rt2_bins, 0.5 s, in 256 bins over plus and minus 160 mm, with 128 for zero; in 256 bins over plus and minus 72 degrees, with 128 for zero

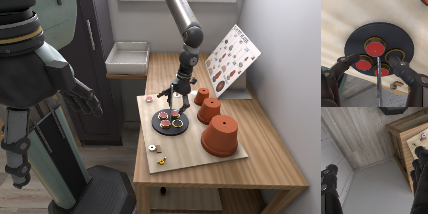R 375 -279 409, 0 0 -100, 0 100 0, 126, tips 0 -75 145, 23 74 147, 0 74 147, -23 74 147. L 456 238 73, -12 -17 -98, 82 -57 -1, 50, tips 0 35 145, 23 -100 132, 0 -33 146, -23 -100 132. Base. Camera 587 -430 642, -22 73 -64, 95 30 1

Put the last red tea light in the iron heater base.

0 128 128 128 128 128 128 0 128 128 128 128 128 128 128 128 128 128 128 128 118 140 147 128 128 126 153 128 128 128 128 126 126 128 128 128 128 127 127 128 128 128
